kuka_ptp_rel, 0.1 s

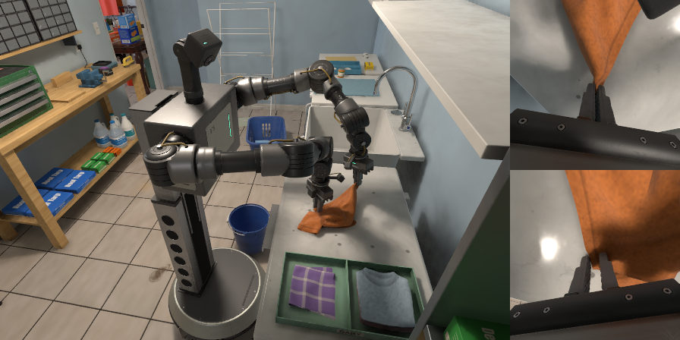R joints 93 -13 -113 75 -68 8 136, 491 69 864, 1 0 -100, 69 -72 1, 16. L joints 105 15 -126 80 -58 12 30, 632 193 929, 13 2 -99, -80 59 -10, 4. Torso joints 741. Base. Camera 556 -858 1713, -27 77 -58, 95 30 -4

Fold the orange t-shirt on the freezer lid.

R: GRIP(15.4)
L: GRIP(0.0)
